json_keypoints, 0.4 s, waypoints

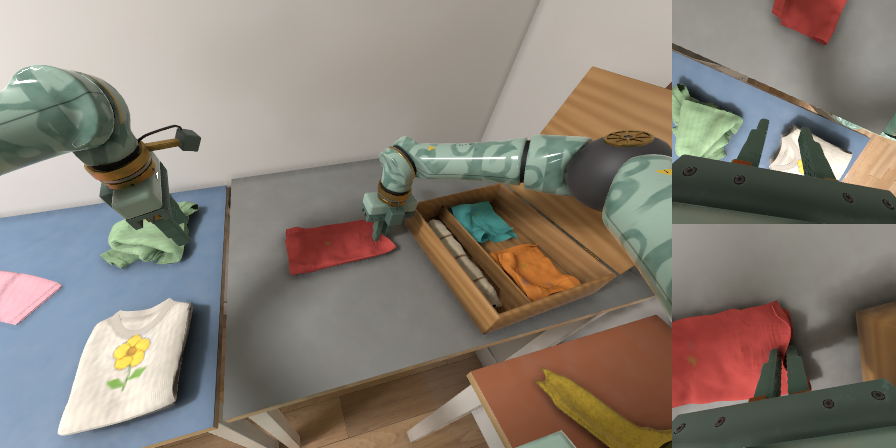R 572 -234 14, 0 10 -99, -1 -99 -10, 9. L 538 158 178, 9 -10 -99, -98 -18 -8, 39. Base. Head -14 46. Camera 174 -20 504, 68 -17 -72, -25 -97 0
{"right": {"points": [571.5, -245.9, 133.0, 572.1, -219.2, 15.1, 571.8, -248.0, 12.1]}, "left": {"points": [526.6, 169.8, 297.1, 508.9, 153.1, 175.9, 566.9, 163.7, 180.4]}, "base": [0.0, 0.0, 0.000], "head": [-0.251, 0.798]}

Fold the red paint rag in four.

{"right": {"points": [571.6, -241.1, 130.6, 572.1, -216.7, 12.5, 571.9, -240.6, 10.0]}, "left": {"points": [526.7, 169.9, 296.4, 508.9, 153.1, 175.3, 566.9, 163.8, 179.7]}, "base": [0.0, 0.0, 0.001], "head": [-0.248, 0.799]}
